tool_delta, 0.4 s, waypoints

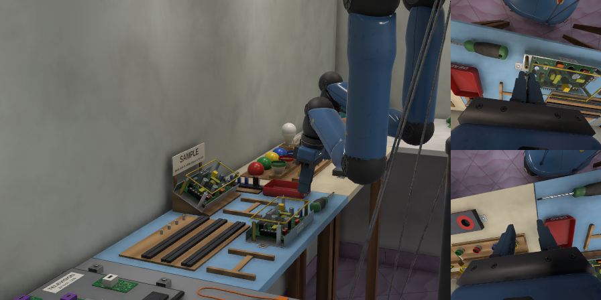R 323 531 2062, 0 100 0, -42 0 -91, 45. L 215 557 1787, -15 99 7, -43 0 -90, 8. Base. Camera 650, 0 24 97, 100 1 0

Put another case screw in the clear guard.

R500500500 L501499506500500500493 B500500500
